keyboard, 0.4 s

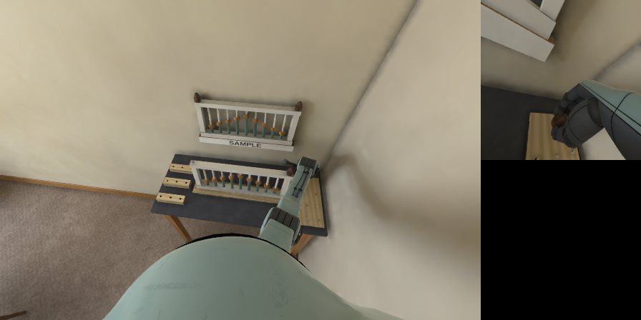R 337 901 589, 0 100 0, 61 0 79, 22, tips 19 35 148, 32 75 150, 7 76 149, -14 52 68. Base. Head -9 53. Camera 1803, 0 79 61, 100 0 0

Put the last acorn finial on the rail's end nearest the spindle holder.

> a29 r20 q8 x14
